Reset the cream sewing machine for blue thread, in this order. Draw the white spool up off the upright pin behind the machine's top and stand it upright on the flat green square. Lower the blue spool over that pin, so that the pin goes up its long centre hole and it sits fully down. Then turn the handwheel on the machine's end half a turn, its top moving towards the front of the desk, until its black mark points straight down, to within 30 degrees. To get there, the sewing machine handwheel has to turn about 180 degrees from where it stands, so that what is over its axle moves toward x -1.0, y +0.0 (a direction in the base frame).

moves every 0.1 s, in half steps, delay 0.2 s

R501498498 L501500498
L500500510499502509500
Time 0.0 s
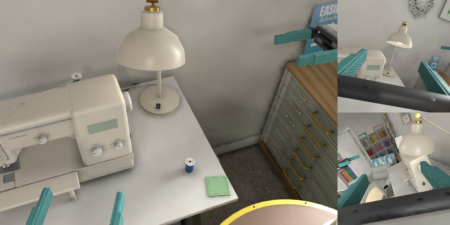C549 R575631418402507480482523596110e643579357 L469626318509507599600496492110e538577256

L500502527495506524500
L498504545492510536500
L493508554490512545460
L490512562489516546460
L485512566488518545471
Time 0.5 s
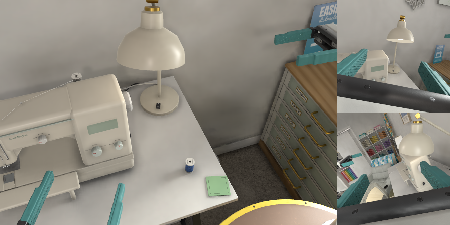C549 R575630418402507481483523596110e643579357 L468627326512514598598515486100e537577257

L482514570486520544500
L481518572487522542500
L476522576485522541500
L470522580485522541500
L468522583487522542500
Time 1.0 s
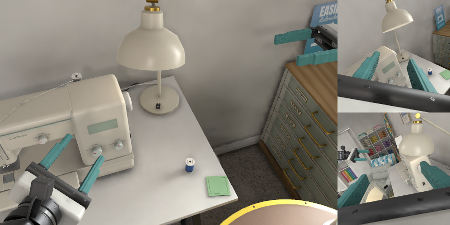C549 R575630418402507481483523596110e643579357 L463632346521533592578551464060e528575266

L464526585487520542500
L464526582487520542500
L463524579485522541500
L466524576485522541500
L469524574487522542500
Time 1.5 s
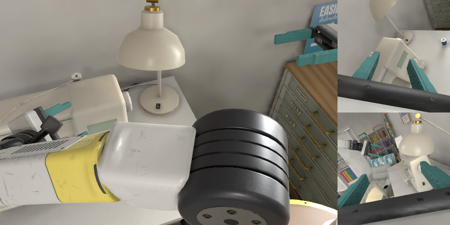C549 R575630418402507481483523596110e643579357 L453639370523555581543569441060e519572294

L471524572487522542500
L472524571486522544500
L475524570487522542500e504516567
L479522568490524542500
L482522566491528540500
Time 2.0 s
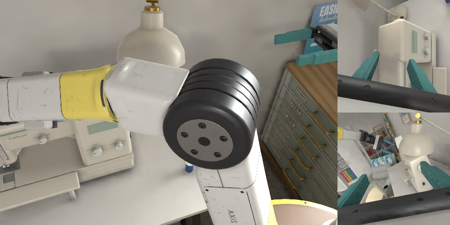C549 R575630418402507481483523596110e643579357 L444646391514573567499568427060e516575317

L485520563491532537500
L484520560492532536500
L487520560493532537500
L490520559493532537500
L492520560493532537500e505524552
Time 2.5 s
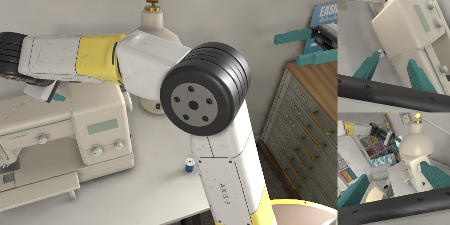C549 R575630418402507481483523596110e643579357 L439652409503582557455553428060e516580333

L494520564493534537500
L494522567492534536500
L493526569492532536500
L493530571494532535500
L494532564494530533500
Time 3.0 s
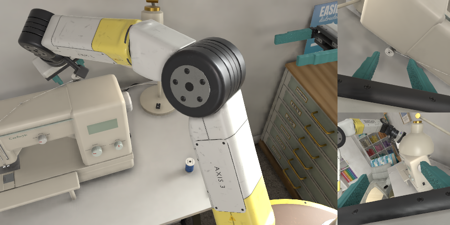C549 R575630418402507481483523596110e643579357 L437659428492585551420525446060e517587346

L494534547494526530500
L496532529497518522500
L499526512
L500516503
hold
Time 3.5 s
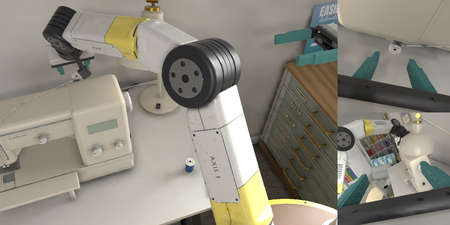C549 R575630418402507481483523596110e643579357 L435668442482585549406500466060e517593356

hold
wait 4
L501498496
hold
hold
L500500497500502500500
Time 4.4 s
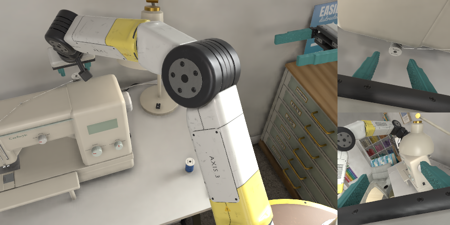C549 R575630418402507480483523596110e643579357 L435670442482585550406500465060e517594356

L497516505e497516518
L494534513
R500500497 L496544517
L494544513
L497538505
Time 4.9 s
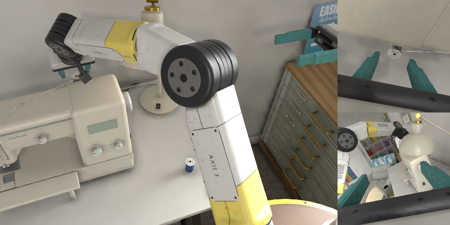C549 R575630418402507481483523596110e643579357 L434674443482585550406500466060e516596359

L500528500
L500514497
L500504497
hold
L501498498500500500460
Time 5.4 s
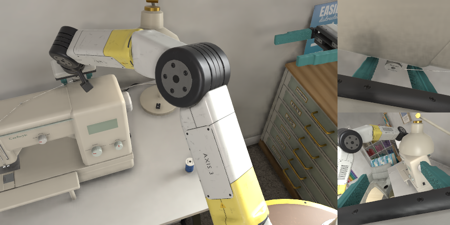C549 R575631418402507480483523596110e643579357 L433683446482585550406500466060e514600361

L501498498500500500460
L500498497500500500460
hold
L500498497500500500460
L501498498500500500467
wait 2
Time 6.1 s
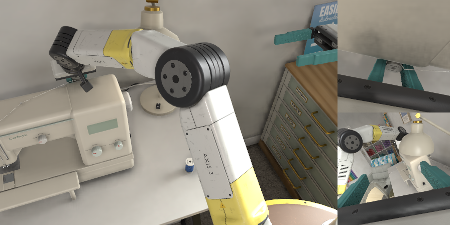C549 R575631418402507480483523596110e643579357 L433683446482585550406500466029e514600362

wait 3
L500480497
L500458497
L502434497
L502418494
L506408482502504501500e510480483
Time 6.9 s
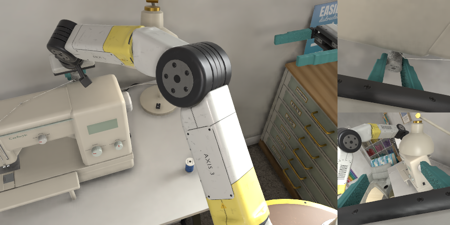C549 R575631418402507480483523596110e643579357 L433677446482585550406500466029e514599361

L511414464500508500500
L520432438500520500500
L525452417500530500500
L528466409501534498500
L532478410498536499500
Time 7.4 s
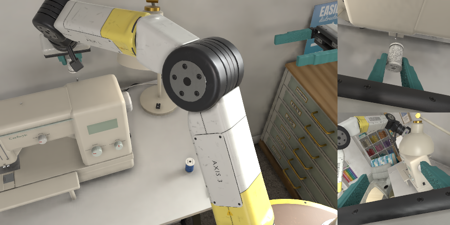C549 R575631418402507480482523596110e643579357 L436655435487585552403499477029e517590351

L542490417498536499500
L551502421498536499500
L564518428498538499500e508478451
L570530432498536499500
L578540442497534500500
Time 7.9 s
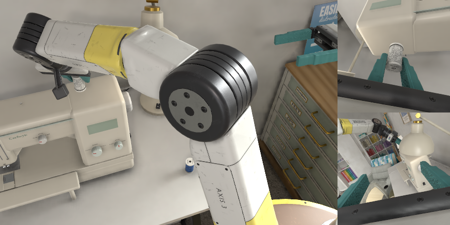C549 R575631418402507480482523596110e643579357 L448652413505585553401499510029e516579330

L583548449497534500500
L587554457498534499500
L587556464498534499500
L585558467497534500500
L585558470497534500500
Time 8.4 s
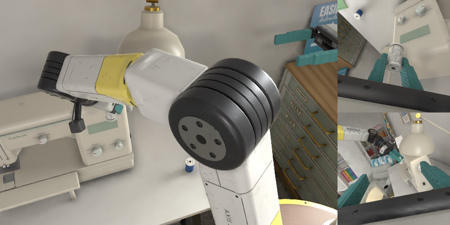C549 R575631418402507480482523596110e643579357 L471666399522585548409500542029e519574316

L587560474498534499500
L587560478500532500500
L587560481500528500500
L588560484500524500500
L587562488500520500500
